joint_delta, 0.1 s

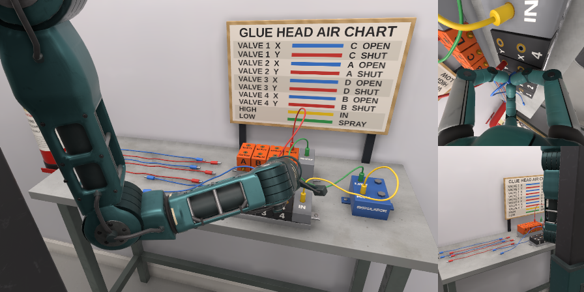R joints 58 -3 104 58 -64 152, 407 -192 67, 53 36 -77, -81 50 -32, 8, tips 0 -13 136, 7 4 133, -13 7 137. Torso joints 766. Base. Camera -189 -326 534, 80 35 -48, 37 -93 -5

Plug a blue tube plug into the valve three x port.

R496496499500506498492t500504498i500500501m504498497 B500500500
